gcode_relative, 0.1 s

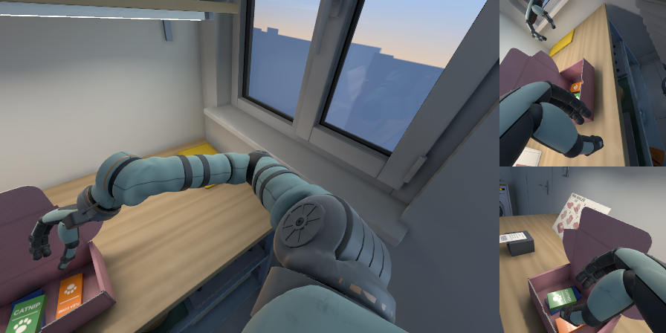R 443 -61 1055, -8 59 -80, 98 21 6, 36, tips 13 15 105, 18 64 105, 4 63 105. L 401 288 1012, 0 0 -100, -23 97 0, 27, tips 12 -20 105, 18 -60 105, 3 -60 105. Base. Head -59 37. Camera 79 -72 1425, 36 -69 -63, -86 -51 7

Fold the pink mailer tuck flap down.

T1 G91 G1 X0.4 Y-0.2 Z-0.2 A0.0 B0.0 C0.0 S35.5
T2 G91 G1 X0.4 Y-0.2 Z-0.1 A0.0 B0.0 C0.0 S27.8
M100 (base) 7.0 11.0 -3.3
